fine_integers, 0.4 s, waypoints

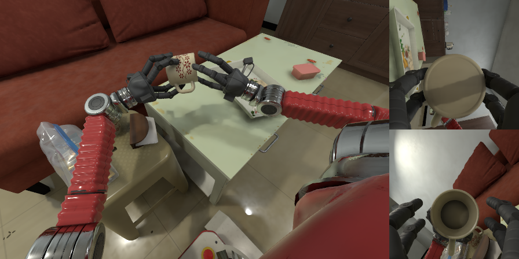R 561 -363 667, 88 41 23, 42 -50 -76, 98, tips 18 -56 146, 18 58 147, -18 58 147, -18 -57 147. L 611 -304 657, -19 -97 18, -2 19 98, 71, tips 19 44 146, 18 -43 146, -18 -42 147, -18 44 146. Camera 254 -51 927, 45 -42 -79, -68 -73 0
56130,-36275,66669,-14735,3456,-15077,9801,1842,-5596,14631,1842,5805,14682,-1842,5805,14682,-1842,-5674,14655,61140,-30371,65689,13783,-1678,-1168,7109,1888,4412,14628,1842,-4297,14647,-1842,-4242,14655,-1842,4356,14629

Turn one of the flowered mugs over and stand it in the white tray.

58105,-34109,66445,-14750,3428,-15029,9002,1842,-5344,14631,1842,5148,14679,-1842,5148,14679,-1842,-4898,14652,61132,-30383,65724,13771,-1677,-1176,5605,1845,2814,14462,1842,-1593,14165,-1842,-1634,14163,-1842,1646,14158
